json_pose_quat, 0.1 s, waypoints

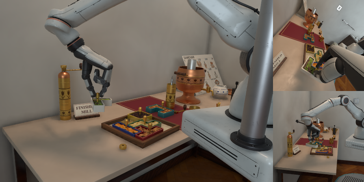R 460 401 170, 0 1 -100, -9 -100 -1, 1, tips 22 52 176, 23 83 178, 10 64 90, -14 60 80, -31 59 72. Camera -392 597 407, 89 -38 -25, -38 -92 4
{"arm": {"position": [0.460, 0.401, 0.170], "rotation": [0.005, -0.999, 0.047, -0.001], "gripper": 0.001, "thumb": [0.022, 0.052, 0.176], "index": [0.023, 0.083, 0.178], "middle": [0.010, 0.064, 0.090], "ring": [-0.014, 0.060, 0.080], "little": [-0.031, 0.059, 0.072]}}

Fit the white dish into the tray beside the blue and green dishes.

{"arm": {"position": [0.471, 0.360, 0.170], "rotation": [0.004, -0.971, 0.238, 0.002], "gripper": 0.000, "thumb": [0.023, 0.069, 0.170], "index": [0.025, 0.065, 0.172], "middle": [0.009, 0.063, 0.090], "ring": [-0.014, 0.061, 0.079], "little": [-0.030, 0.059, 0.073]}}
